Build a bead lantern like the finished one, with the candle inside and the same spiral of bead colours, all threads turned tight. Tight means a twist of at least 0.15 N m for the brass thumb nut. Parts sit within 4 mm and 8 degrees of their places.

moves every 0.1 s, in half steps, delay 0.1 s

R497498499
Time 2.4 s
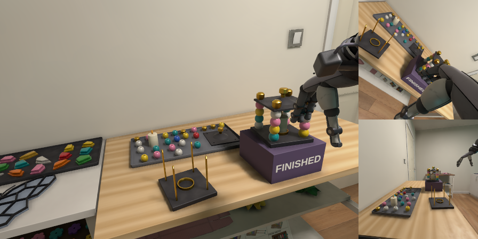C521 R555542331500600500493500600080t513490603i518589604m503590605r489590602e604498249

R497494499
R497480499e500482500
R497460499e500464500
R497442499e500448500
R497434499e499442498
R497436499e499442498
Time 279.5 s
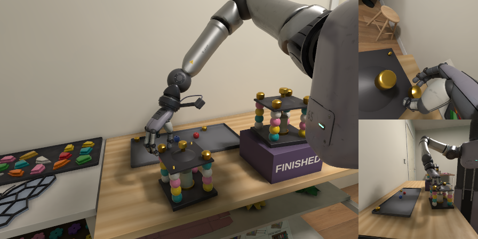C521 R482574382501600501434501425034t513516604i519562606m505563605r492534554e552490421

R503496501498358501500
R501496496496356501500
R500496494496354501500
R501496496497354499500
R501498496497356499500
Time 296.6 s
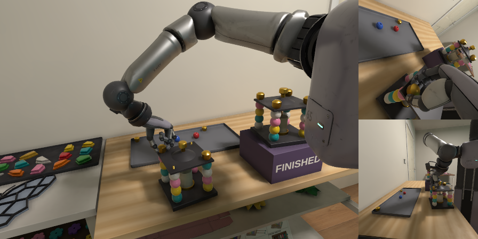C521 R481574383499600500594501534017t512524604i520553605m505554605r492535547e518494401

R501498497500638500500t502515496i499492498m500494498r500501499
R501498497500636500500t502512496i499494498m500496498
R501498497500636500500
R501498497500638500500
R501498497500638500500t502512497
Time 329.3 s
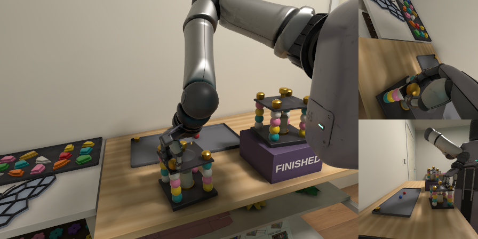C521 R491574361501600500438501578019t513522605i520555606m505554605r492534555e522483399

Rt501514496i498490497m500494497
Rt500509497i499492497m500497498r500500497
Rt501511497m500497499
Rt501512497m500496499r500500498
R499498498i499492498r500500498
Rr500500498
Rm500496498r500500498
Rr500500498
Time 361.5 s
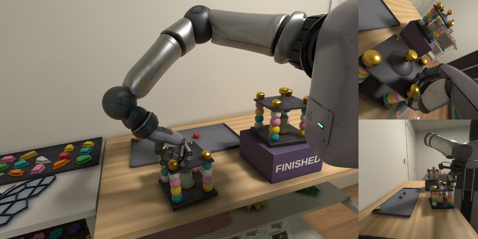C521 R490574361500600500593500537033t511516604i520561605m505562605r491536549e513493394

R501498497500366500500r501499504
R502498499500366500500r501499504
R499498498500366500500
R501498497500366500500r500499502
R501498497502366499500
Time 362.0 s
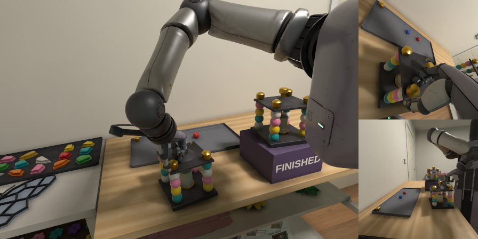C521 R490574361500600500525500597035t512515604i520563605m505563605r492534555e514487391

R501488497500382500500
R499466503500420500500e540466531
R491446518t501502500i499499500e549466541
R476440550503484501500t501507500i499497500m500498500r500500499e561472551
R462446582503494501500t501502500i500499500m500500501r500501500
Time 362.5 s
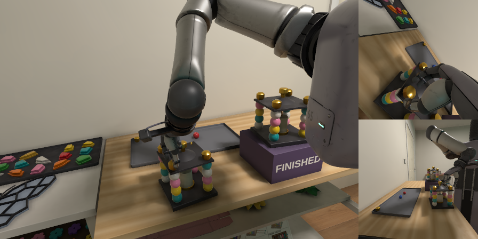C521 R489569363500600500462500593034t512516604i520562605m505563605r492534555e522480398

R451462607505494503500t500499500
R447478619505492503500i500501500r500500501
R445490621508488504500
R445498621510486505500m500499500
R445502621510486505500
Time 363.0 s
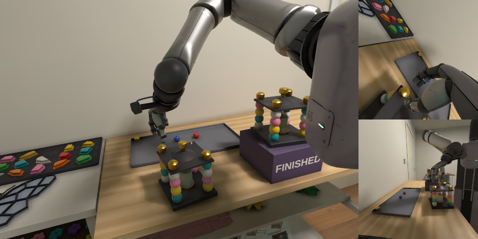C521 R479563385499600503457497590033t512517604i520562605m505563606r492534556e536480409

R445506621510484505500
R445512621510484505500
R445516621511484507500
R447520621511484507500e516534524
R447522619511484507500
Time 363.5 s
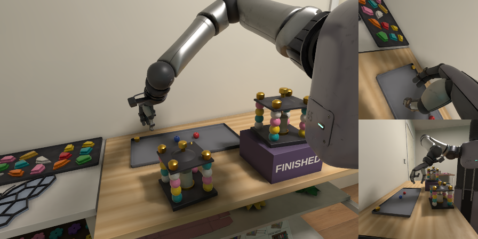C521 R468565410495599509447489584033t512516604i520562605m505562606r492534556e541485415

R449526618509482508500
R449530618509484508500
R449536618509484508500
R447542614509484508500t500499500i500501500m500501500
R449548612508486506500
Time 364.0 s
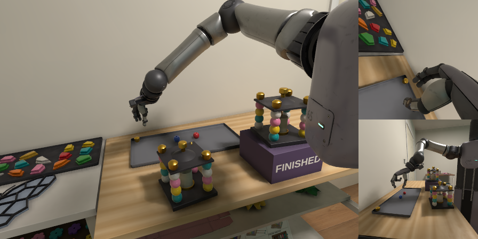C521 R457571435489598514439482577033t512516604i520562605m505562606r492534556e539492417

R450558605506488506500
R454570597506490506500
R459578581504492505500
R470578556
R480564530
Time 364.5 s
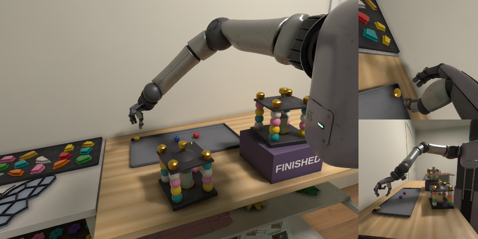C521 R448585456485597517433477571034t512516604i520563605m505563606r492534556e528506413

R490540509
hold
hold
R501500497
hold
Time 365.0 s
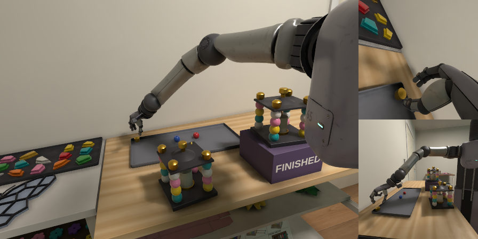C521 R446592459484597517433477571034t512516604i520563605m505563606r492534556e525512411

Rm500499500
R496508501t500501500i500499500
R492522507501500502500
R490536509
R492540507501502502500
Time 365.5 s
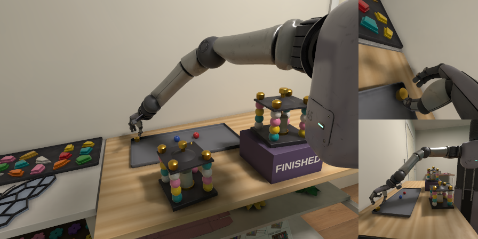C521 R445595460484597517433476571033t512516604i520562605m505562606r492534556e524515409

R496538501
R499530498
R501520497
hold
hold
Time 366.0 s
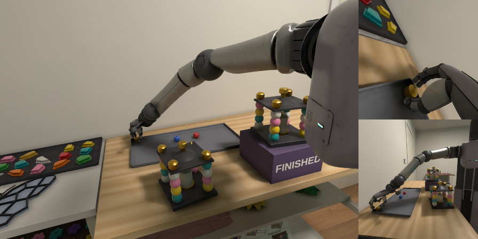C521 R444601461483597517434476571033t512517604i520562605m505562606r492534556e522522406

Rt500502500i500498500m500497500
Rt500504500i500495500m500494500
Rt500504500
Rt500504500i500495500m500500499
Rt500504500i500496500m500501499
Rt500504500
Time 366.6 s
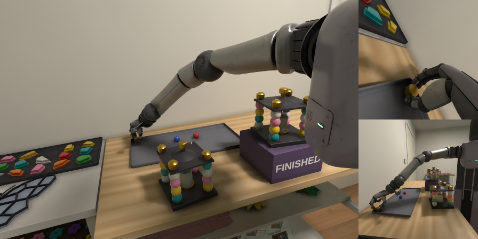C521 R444601461483597518434476571025t513521604i520557605m505559605r492534556e521522406

Rt500499500i500499500m500499500
Rt500504499i500498499m500497499r500500499
Rt501506499i500496499m500496499r500500497
R501494497
R501492497m500496499
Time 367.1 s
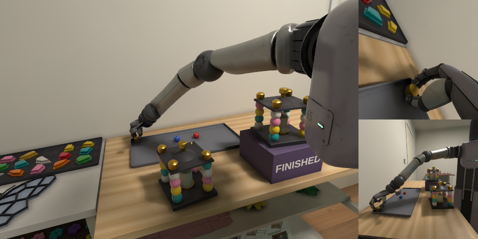C521 R444601461483597518434476571022t512523604i520556605m505558605r492534555e521522406

R508492493t501505499i499495499r500500498
R516494486t501506499r500500498
R523496480i499495499m500498500r500500498
R528496476r500500498
R528496476
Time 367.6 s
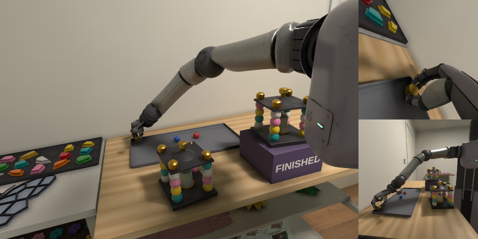C521 R446601459483597517434476571019t513523605i520555605m505556604r492534551e523519408

R527496474
R525496475t501507498r500501498
R523496475
R519498481
R511502488t501506499r500501499
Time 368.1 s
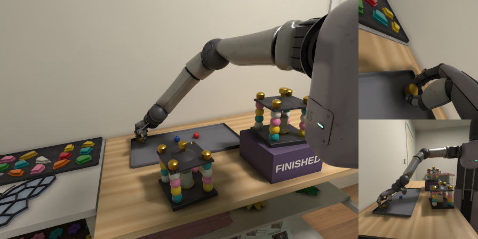C521 R452601454483597518434476571019t513523604i520555605m505555605r492535549e529514414

Rt500502500i500498500m500499500r500500501
Rt500499500i500501500m500501500
Rt500498500i500502500m500502500r500499501
Rt500497500i500503500m500504500
Rt500496500i500504500m500504500
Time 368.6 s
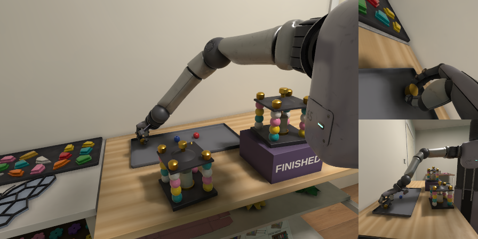C521 R452601454483597518434476571022t512521605i520557606m505557605r492535549e529514414

Rt500495500i500506500m500505500r500500502
Ri500504500m500503500r500500504
Rr500500505
hold
hold
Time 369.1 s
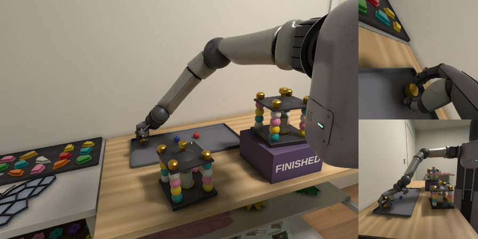C521 R452601454483597517434476571033t512517605i520562606m505562605r492534554e529514414

Rr500500501
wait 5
R501496497
hold
hold
hold
hold
Re513508506
Re523520513
Re528526516
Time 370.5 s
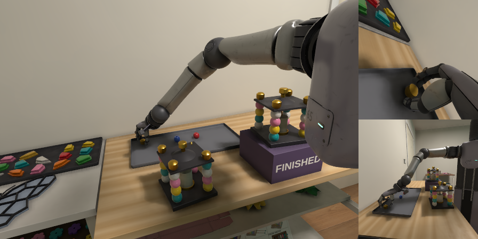C521 R452601453483597517434476571033t512516605i520562606m505562605r492534555e531515415

Re530528515
R502498499e527526512
Re527526510
hold
hold
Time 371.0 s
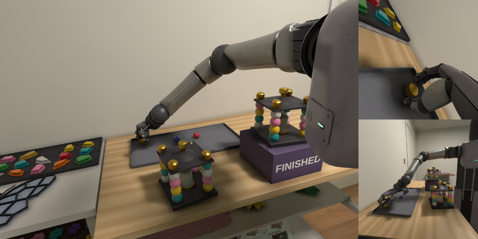C521 R452601453483597517434476571033t512516605i520562606m505562605r492534555e536521417

R502496499
hold
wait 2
R500498500494502496500
R498498501488504489500
R495498504481506481500
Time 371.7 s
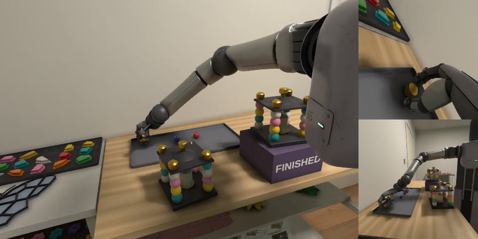C521 R453601454485597516434478572033t512516605i520562606m505562605r492534555e535521417

R493498504475506477500
R492496503476506478500
R494496500480504484500t500505500i500494500m500496501
R497498497i500493500
R501500497t500505500i500493500m500495500
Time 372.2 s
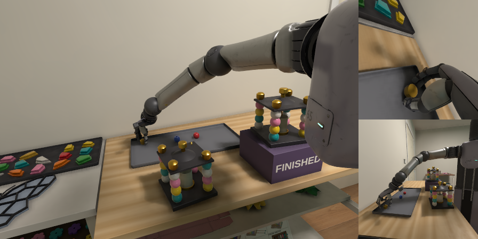C521 R452601454499600502435498576029t512518605i520559606m505560605r492534555e529521413

Rt500505500i500495500m500494500
R501496497t500505500
R501498497t500502499i499497499m500499499
Rt501506498i499495498m500499498r500500499
R501498497t501508498i499494498m500498498r500500498
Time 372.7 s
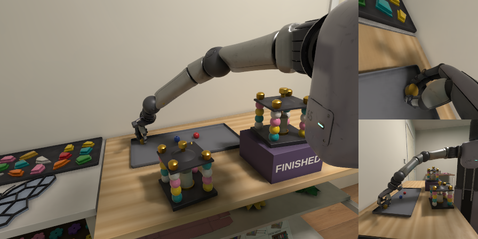C521 R452601454500600500435499576020t512522605i520554606m505555605r492534555e529521413

R501492497t501509498m500497499
R501470497t501510497i499493498m500497499r500500498
R504444494m500496499r500500498
R513414483500506500500t502510498r500500498
R525396468500512500500t502509498r500500498
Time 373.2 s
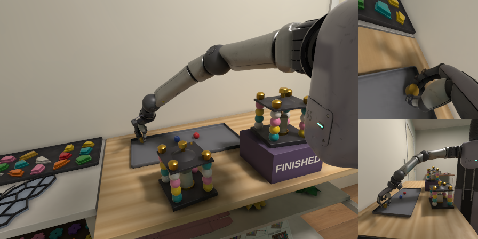C521 R452598454500600501435499576018t512523604i521554605m505554604r492534552e530519414

R542392448500522500500
R558400432500530500500t501511497i498492498r500500498
R568414419500538500500t501512497m500496499r500500498e571458529
R575428410500542500500t502514496i498491497m500495498
R578440405500544500500r500501498
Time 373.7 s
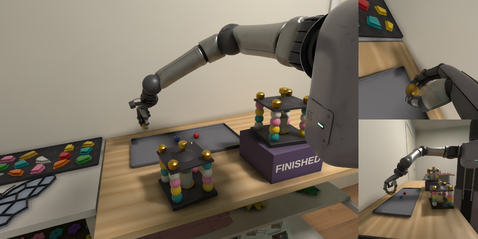C521 R461577443499600500450499587018t512523604i520553606m505553605r492534549e545504422

R578452405500546500500
R580462404499548498500
R580468404499548498500
R583474401499548498500r500501499
R584480398499548498500
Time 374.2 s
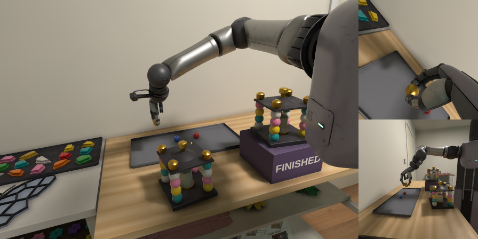C521 R477568423499600500480500598017t512523604i520553605m505553604r492535547e551501423

R586486396499546498500
R587490393501542497500
R589496393501538497500
R586504396499530498500
R574514412499520498500e470490487
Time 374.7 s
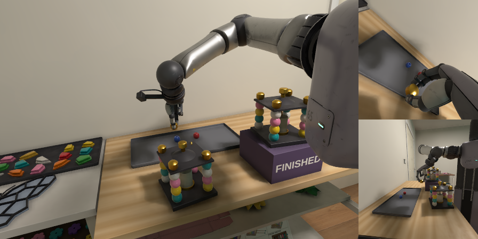C521 R494566403499600501510499599017t512523604i520553605m505553604r492536547e548500422

R558520432e473486488
R537516458e477486487
R518508477499502498500
Rt501509498i499494498m500498499
hold
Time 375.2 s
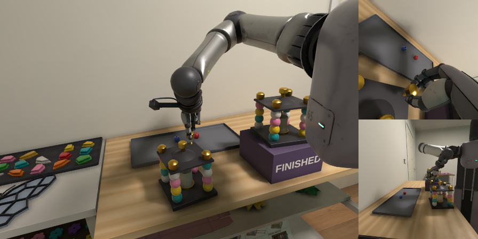C521 R503569392500600501517499599017t512523604i520553605m505553604r492536547e544497420

R501500497
Rm500497499
hold
hold
R499500498
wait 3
R501500497
R501502497
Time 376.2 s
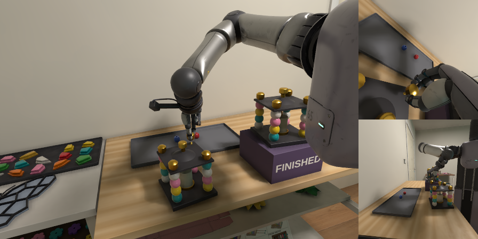C521 R503569392500600500517500599018t512523604i520553605m505553604r492536547e544497420

R501504497
R501508497
R501510497
R501512497
R499512498
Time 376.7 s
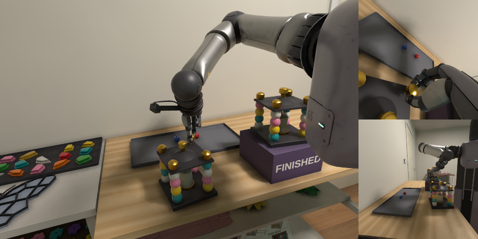C521 R504571392500600500517500599018t512523604i520553605m505553604r492536547e543498420

R499512498
R499510498
hold
R501498497
R499498498t502511498m500496499
hold
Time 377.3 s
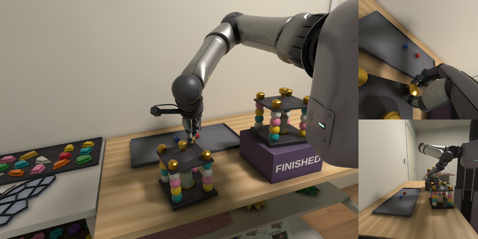C521 R504573392500600500517500599018t512523604i520553605m505553604r492536547e543498420

hold
Rt502511497
hold
Rt502510497
R499500498500506500500t502511497i499493498
R499500498500514500500t502513496i499492498m499495498
R499500498500546500500e477488487
R499500498500584500500
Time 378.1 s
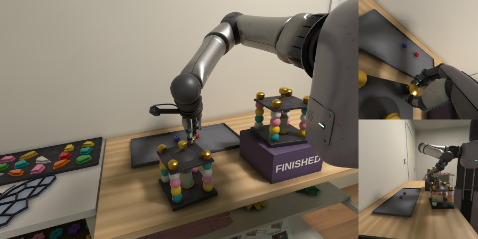C521 R504573392500600500525500597017t512523604i520553605m505553604r492536547e542498419

R499498498500614500500
R499498498500630500500t503515496i498492498m500495498
R499498498500634500500t504517495i498491497m500494497
R501498497502636499500t504519494i498490497m500493497
R501500497502638499500
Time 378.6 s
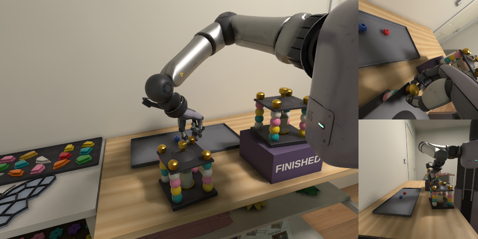C521 R503573392500600500590500544017t511524604i520553606m504553604r492536547e537499417

R501498497500638500500t504518494
R499498498500638500500
R502498499500636500500t503514496i499491497m501495498
R502498499500636500500t503513496
R502498499500636500500t503515496
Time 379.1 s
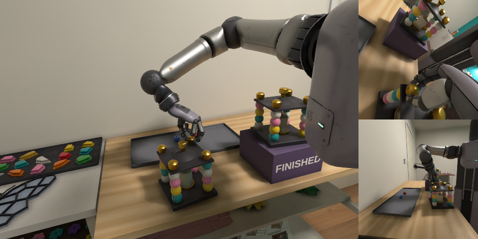C521 R503573392500600500587500450017t512524604i521553605m505553604r492536547e546502422

R502498499500638500500t504516495i498491497m500494497
R502500499500638500500
R502500499500638500500t504515496
R501498497500636500500t504515495
R501498497500636500500
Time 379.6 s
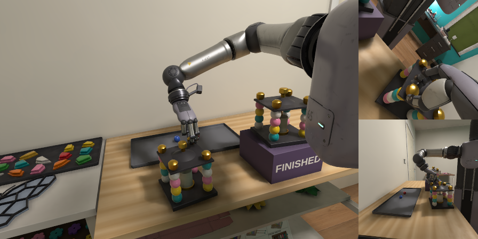C521 R503573392500600500517500402017t511524604i521553605m505554604r492536547e563506426

R501500497498636501500t504515496m500493498
R501498497499604503500t502506499i499496499m500497499
R501498497499558503500t500499500i500501500m500501500
R501498497501518502500t500498500i500502500m500502500
R499500498502496499500t500497500i500503500m500503500
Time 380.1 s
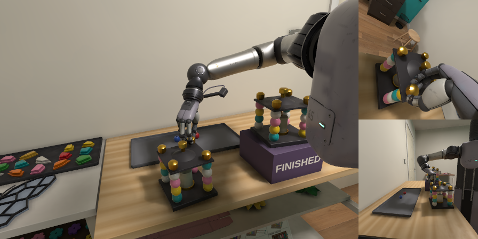C521 R504573392500600499447499415020t511523604i521555606m505556604r492536547e585517425

R499502498502484499500t501496500i500504500m500503500
R501506497500472500500t501493500i500508500m500507500r500499503
R501506497500444500500t501495500i499507499m500505500r500498505
R499506498500408500500r500498506
R499502498500380500500i499501500m500501501r500499505e383444509
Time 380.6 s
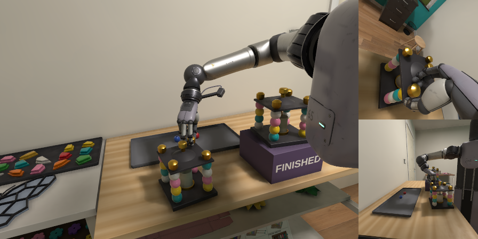C521 R504574392500600500473500404034t512516604i520563605m505562604r492534551e578513426

R497500497500366500500t501499500r500500504
R497498497498360501500
R499498496498358501500
R499496496498358501500m500501500
R501498496500358500500
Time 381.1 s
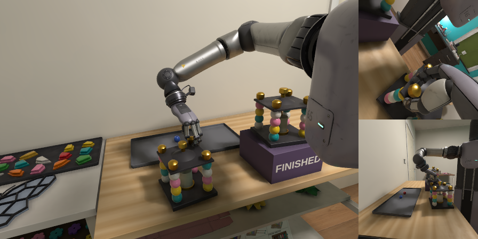C521 R504574392500600500564500423034t513516604i520563605m505563605r492534555e552503424

R499498498500358500500e416484469
R499498498500358500500
R499498498499360498500
R501498497500360500500
R501498497500360500500
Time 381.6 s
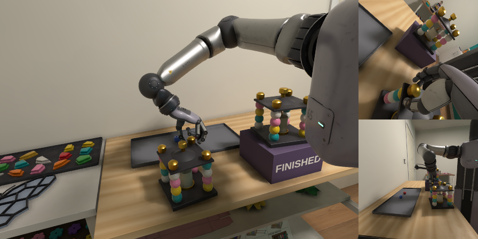C521 R504574392500600500599500512035t513516604i520563605m505564605r492534555e538500418

R501498497500358500500
R501498497500358500500
R499498498500360500500t500501500i500498500m500498500
R499498498500360500500t500509500i500495500m500490500e534490514
R501498497502360499500t500510501i500495500m500495500
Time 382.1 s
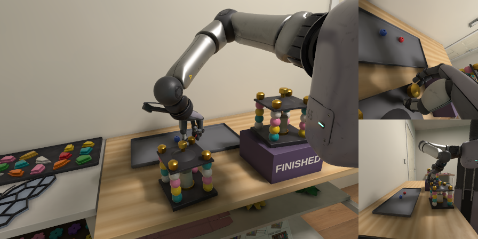C521 R503574392500600500544500590031t513517604i520561605m505561606r492534555e539496417

R501498496502390499500t500504501i500494500m500494500
R501498496502434499500t500498500i500494500m500496500
Rt500504498i500499499m500498499
Rt500512497i499496499m500494498r500500499
Rt501520495i499493498m500492497r500500498
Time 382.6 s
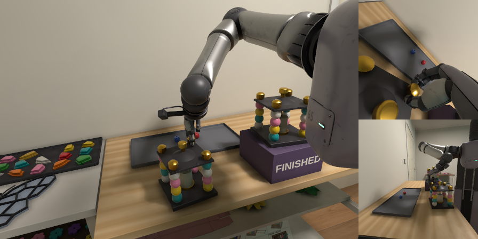C521 R504574392500600501496499600020t513522604i520555605m505554605r492534555e545495420

Rt502521493i499491497m500490496
R499498498500502500500t502520494i499491497r500500498
R499498498500510500500t501518494r500500498
R499498498500528500500t501516495i499492498m499492497r500500498
R500498500500568500500t501514496i499494499m499493498r500500498
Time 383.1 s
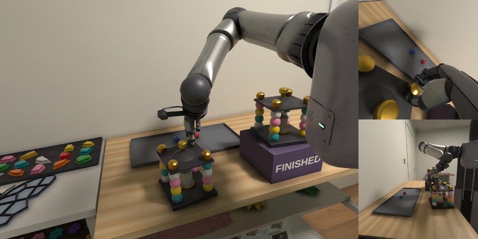C521 R504574392500600500501500600017t512524604i520554605m506554605r492534552e544495420

R500498500500604500500r500500498
R500498500500630500500t502515495i499493498m500493497r500500498
R499498498500642500500t503517495m500493497r500500498e472520490
R499498498502646499500r500501498
R501498497502648499500
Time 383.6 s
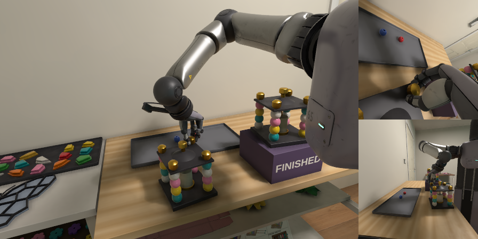C521 R504574392500600500575500566017t511523604i520554605m505553605r492535549e537498417

R502498499502646499500r500501498
R502498499500648500500
R502498499500648500500
R502498499500648500500t505516495r500501500
R502498499500646500500
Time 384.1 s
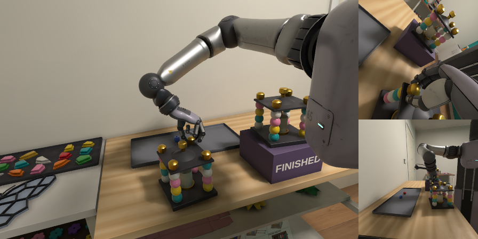C521 R503574392500600500595500469017t512523604i520554605m505553605r492536547e543501420

R502498499500646500500
R502498499499648498500
R503498501499648498500
R502498499499648498500
R504498499500648500500t504517495i498492498m500492497
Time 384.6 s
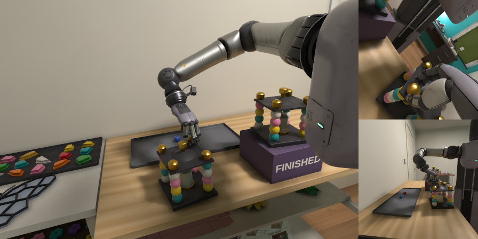C521 R503574392500600500523500403017t512524604i520554605m505554605r492536547e563507426

R504498499498648501500
R503498497499632503500t503512497i499494498m500494498
Rt501502499i500498499m500498499
R503498497499520503500t500498500i500501500m500501500
R501498497498450501500t500497500i500502500m500502500
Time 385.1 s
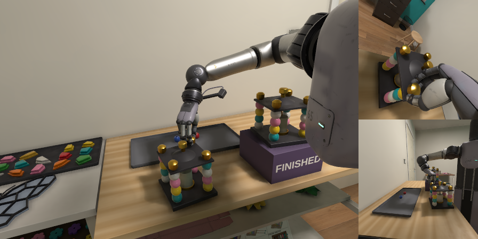C521 R504574392500600500451500413020t512523604i520556605m505555605r492536547e584517425

R501498497500398500500t501497500i500503500m500503500
R499498498500368500500t501495500i500505500m500505500r500500501e370438509
R497498499500356500500t501494500i500506500m500507499r500499504
R499498496497352499500t500495500r500499504
R498498494497350499500m500502500r500499504
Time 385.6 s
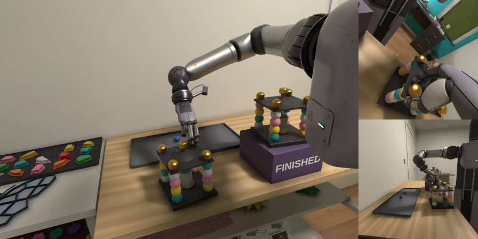C521 R504574392500600500532500405033t513517604i520562605m505563605r492536550e561506426

R498498494497352499500r500499504e382472469
R499498496498352501500r500499504
R499498498500352500500r500499503
R499498498500352500500
R501498497500352500500
